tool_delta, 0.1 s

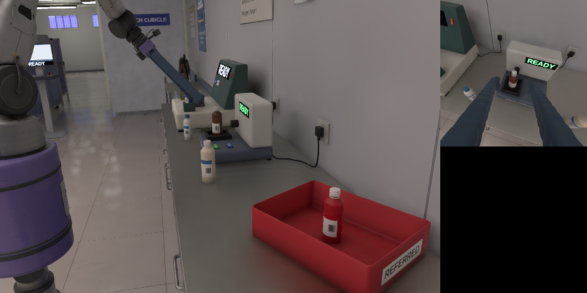R -126 251 1562, 62 75 23, 35 0 -94, 99. Camera 1399, -1 30 95, 100 4 0

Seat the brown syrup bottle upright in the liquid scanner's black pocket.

done
